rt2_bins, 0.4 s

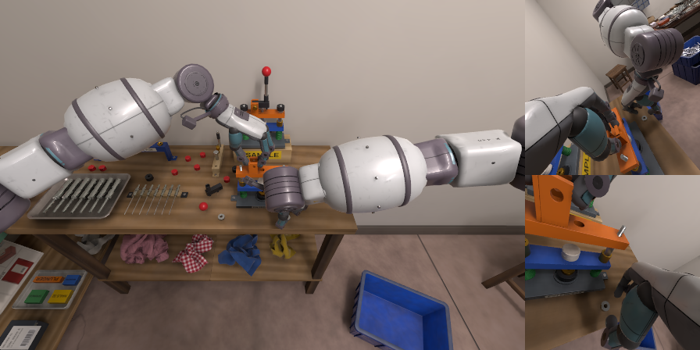R 605 -89 25, -8 6 -100, 76 -64 -10, 25, tips 24 27 133, 25 90 135, 9 54 92. L 697 25 184, 0 -8 -100, 0 100 -8, 20, tips 22 -37 153, 33 -78 155, 9 -78 154. Base. Head 0 46. Camera 215 0 619, 69 0 -72, 0 -100 0

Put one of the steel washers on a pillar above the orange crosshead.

0 128 128 128 128 128 128 202 128 128 128 128 128 128 128 128 128 128 128 123 128 128 128 244 128 128 128 128 128 128 128 128 128 128 128 128 128 128
